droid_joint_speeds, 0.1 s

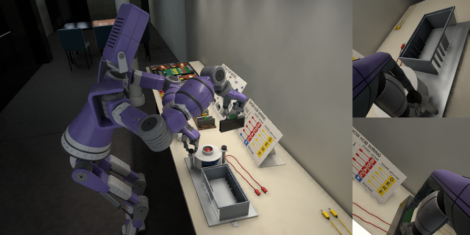R joints 119 69 -66 102 80 -81 24, 541 -320 368, 0 0 -100, 99 15 0, 13, tips 15 24 124, 15 60 126, 7 45 62, -10 43 55. L joints 101 1 -94 107 38 -76 70, 386 -192 129, 0 0 -100, -76 64 0, 11, tips 15 -28 124, 15 -64 125, 7 -45 63, -10 -43 56. Torso joints 404. Base. Camera 167 -1164 883, 14 86 -49, 98 -19 -6

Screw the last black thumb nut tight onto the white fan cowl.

[0.00, 0.00, 0.00, -0.01, 0.00, 0.00, -0.01, 1.00, 0.000, 0.000, 0.000, 0.000, 0.000, 0.000, 0.000, 0.000, 0.000, 0.000, 0.000, 0.000, -0.05, 0.00, -0.03, -0.05, -0.05, 0.05, -0.02, 1.00, 0.000, 0.000, 0.000, 0.000, 0.000, 0.000, 0.000, 0.000, 0.000, 0.000, 0.000, 0.000, 0.000, 0.000, 0.000, 0.00]
